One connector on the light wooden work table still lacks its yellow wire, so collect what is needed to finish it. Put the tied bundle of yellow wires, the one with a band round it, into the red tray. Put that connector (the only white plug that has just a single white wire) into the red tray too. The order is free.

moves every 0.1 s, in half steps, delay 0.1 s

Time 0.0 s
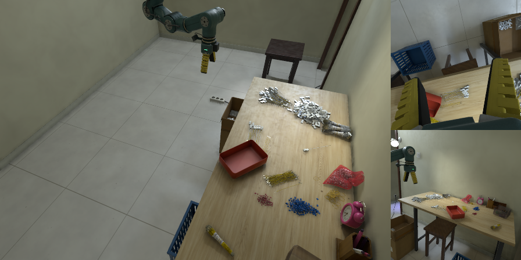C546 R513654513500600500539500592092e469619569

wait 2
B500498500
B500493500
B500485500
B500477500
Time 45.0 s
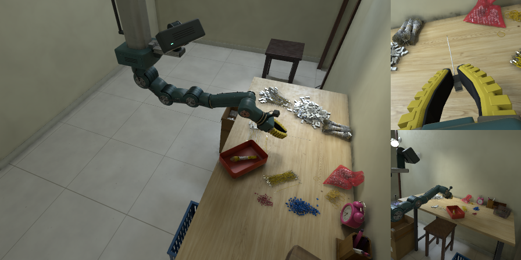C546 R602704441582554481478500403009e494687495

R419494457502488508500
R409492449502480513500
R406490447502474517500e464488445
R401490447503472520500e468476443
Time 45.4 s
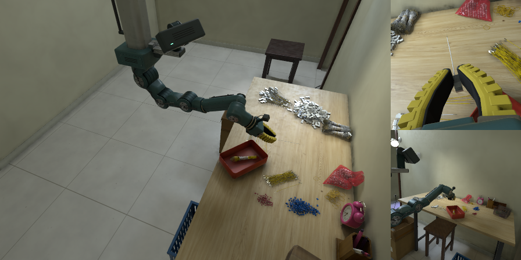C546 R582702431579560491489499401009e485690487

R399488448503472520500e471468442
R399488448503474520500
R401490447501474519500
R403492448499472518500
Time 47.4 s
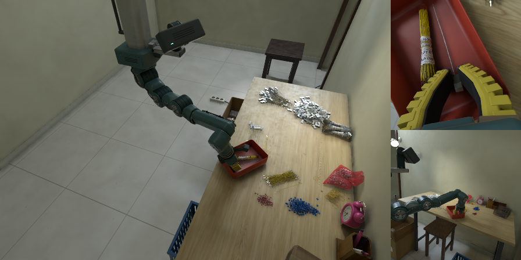C546 R544727411541590511526500403014e480680469

hold
hold
hold
R500474500
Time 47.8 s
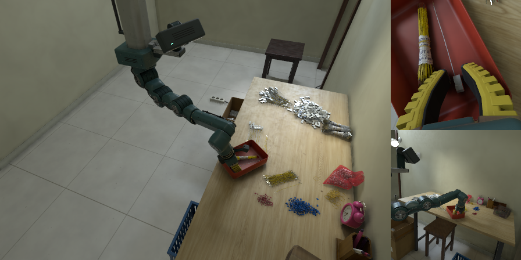C546 R544727411541590511526500403022e480680469

R500446500500500500540
R501422498498500499540
R500416500499500502540
R501410503500500500540
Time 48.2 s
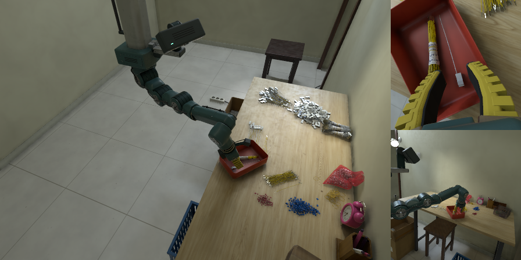C546 R544715411541590511526500403044e480675468

R501414503500500500540
R499428502502500501527
R499442502
R498466499
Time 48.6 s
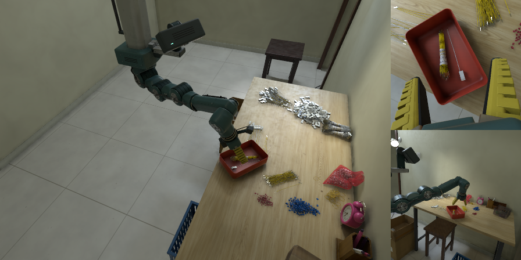C546 R544697412541590511526500403092e481660468

R498488499
hold
hold
hold
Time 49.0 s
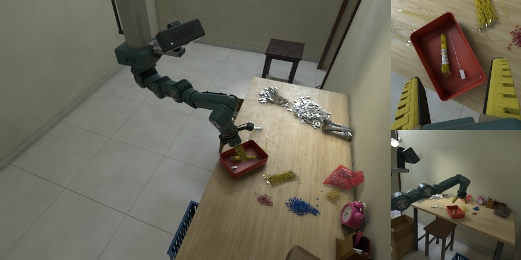C546 R544695412541591511526500403092e481658468

hold
hold
hold
hold
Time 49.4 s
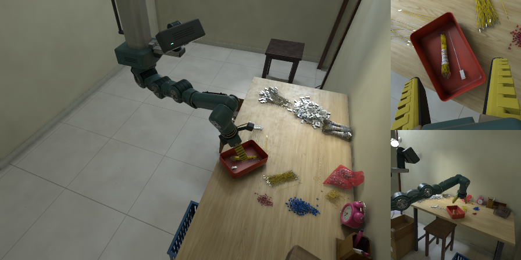C546 R544695411541591511526500403092e481658468

hold
hold
hold
hold
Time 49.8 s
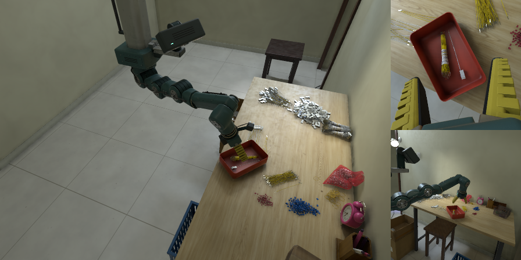C546 R544695411541591511526500403092e481658468

hold
hold
hold
hold
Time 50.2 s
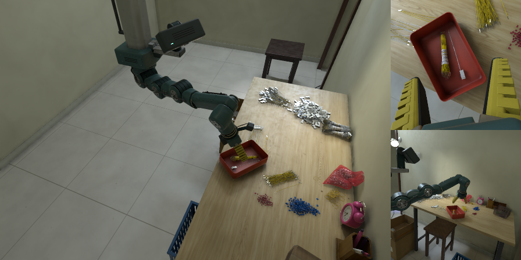C546 R544695411541591511526500403092e481658468

done
